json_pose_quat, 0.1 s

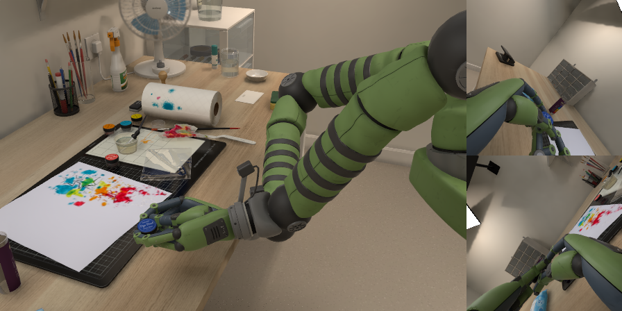R 670 -320 110, 94 34 6, 33 -94 9, 15, tips 15 22 147, 16 67 144, 7 37 68. L 672 -325 125, 54 -78 -32, -83 -56 -3, 17, tips 17 -20 148, 14 -69 145, 6 -37 67. Camera 821 330 646, -37 -78 -50, -90 43 1
{"right": {"position": [0.670, -0.320, 0.110], "rotation": [0.094, -0.669, -0.147, -0.723], "gripper": 0.015, "thumb": [0.015, 0.022, 0.147], "index": [0.016, 0.067, 0.144], "middle": [0.007, 0.037, 0.068]}, "left": {"position": [0.672, -0.325, 0.125], "rotation": [0.264, 0.712, -0.388, 0.522], "gripper": 0.017, "thumb": [0.017, -0.020, 0.148], "index": [0.014, -0.069, 0.145], "middle": [0.006, -0.037, 0.067]}}

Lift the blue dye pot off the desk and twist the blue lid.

{"right": {"position": [0.671, -0.318, 0.109], "rotation": [0.091, -0.681, -0.161, -0.708], "gripper": 0.000, "thumb": [0.012, 0.034, 0.147], "index": [0.017, 0.050, 0.139], "middle": [0.007, 0.037, 0.067]}, "left": {"position": [0.671, -0.327, 0.125], "rotation": [0.272, 0.710, -0.382, 0.525], "index": [0.014, -0.070, 0.145], "middle": [0.007, -0.036, 0.067]}}
